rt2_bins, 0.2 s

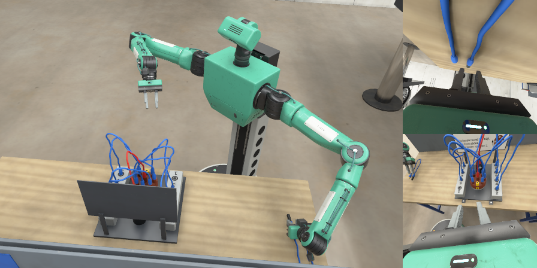R 468 -179 316, 42 60 -68, 82 -57 0, 34. L 325 585 44, -52 -60 -60, 76 -65 0, 28. Base. Camera 1185 821 1219, -55 -51 -66, -71 71 4

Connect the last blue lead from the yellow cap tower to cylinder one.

0 128 128 128 128 128 128 177 127 126 115 133 124 125 189 128 128 128
